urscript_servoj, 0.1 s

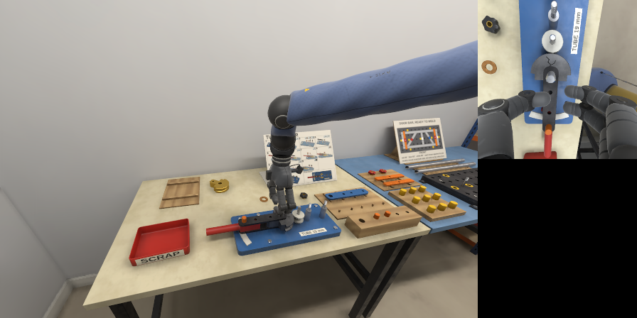R joints 121 17 -113 108 -70 27 -28, 677 17 133, -5 -3 -100, -89 -46 6, 21, tips 0 -23 158, 15 21 160, -15 21 160. Torso joints 588. Base. Camera 145 20 585, 86 23 -44, 26 -97 0
servoj([2.1169, 0.2898, -1.9739, 1.8845, -1.2260, 0.4722, -0.4951])
rq_move(220)
set_thumb([0.000, -0.023, 0.158])
set_index([0.015, 0.021, 0.160])
set_middle([-0.015, 0.021, 0.160])
set_torso([0.588])
set_base([0.000, 0.000, 0.0000])

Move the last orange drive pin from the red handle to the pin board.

servoj([2.0931, 0.2006, -1.9255, 1.8674, -1.2145, 0.4718, -0.4047])
set_torso([0.587])
set_base([0.000, 0.000, 0.0004])
